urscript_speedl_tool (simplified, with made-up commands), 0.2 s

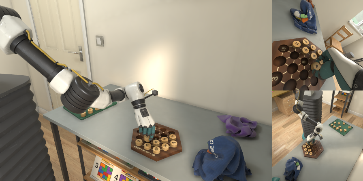R 50 533 689, 0 100 0, 44 0 -90, 16, tips 14 25 124, 15 66 125, 6 45 63, -10 42 56, -22 41 51. Base. Camera 1359, 0 40 92, 100 1 0

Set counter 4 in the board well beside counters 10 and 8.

speedl(in_tool([0.000, 0.000, 0.019, 0.00, 0.00, 0.00]), a=5)
rq_move(255)
set_thumb([0.000, 0.000, 0.000])
set_index([0.000, 0.000, 0.000])
set_middle([0.000, 0.000, 0.000])
set_ring([0.000, 0.000, 0.000])
set_little([0.000, 0.000, 0.000])
set_base([0.000, 0.000, 0.00])
